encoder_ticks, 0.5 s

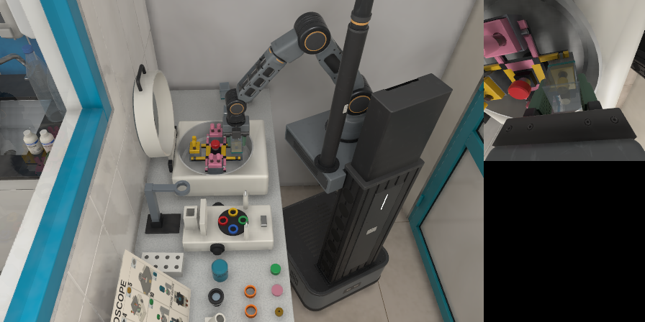R joints -72 30 112 0 38 95, 193 399 144, 0 0 -100, -40 -92 0, 44. Torso joints 557. Base. Camera -785 834 1228, 60 -28 -75, -43 -90 0
1233,2389,3326,2045,2479,3132,44,557,0,0,2048

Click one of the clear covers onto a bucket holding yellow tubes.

1233,2394,3328,2046,2471,3131,34,556,0,0,2048
